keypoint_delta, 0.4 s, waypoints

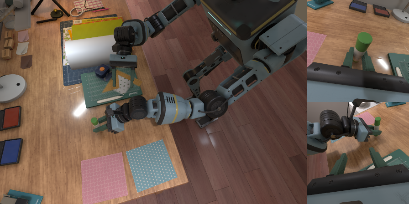R -106 667 477, -2 54 -84, -100 0 2, 62. L -212 752 319, -85 50 -17, -20 0 98, 23. Camera 797, 3 86 51, 100 -3 0

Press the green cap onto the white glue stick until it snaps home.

R500500500 L500516499501500496499500506
